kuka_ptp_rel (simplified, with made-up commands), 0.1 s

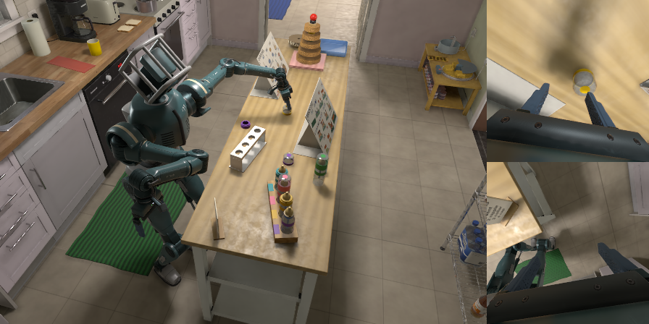R joints 86 -24 63 115 82 114 78, 349 -394 254, 0 -1 -100, 16 -99 1, 110. L joints 86 102 -99 67 -86 63 8, 269 766 89, 20 19 -96, -69 72 0, 69. Torso joints 371. Base. Camera 1091 -897 1297, -42 61 -67, 83 56 0

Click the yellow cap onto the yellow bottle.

L: PTP_REL {A1 -0.39, A2 -0.46, A3 -0.51, A4 -1.93, A5 0.96, A6 -0.81, A7 -0.14}
